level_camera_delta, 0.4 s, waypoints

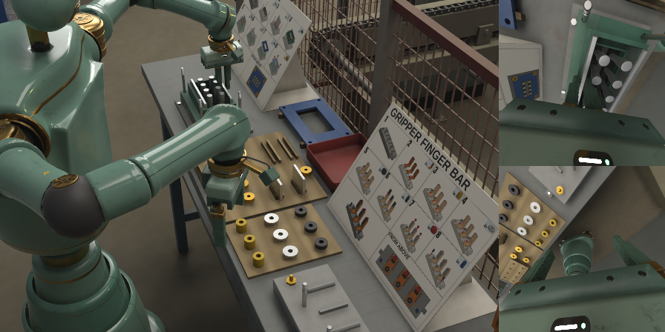R -56 822 907, -1 100 0, -26 -1 -97, 110. L -97 947 1616, 0 100 0, -94 0 -33, 12. Base. Camera 1041, -1 61 79, 100 2 0

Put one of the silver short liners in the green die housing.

R500500500 L506466482500500500501 B500500500
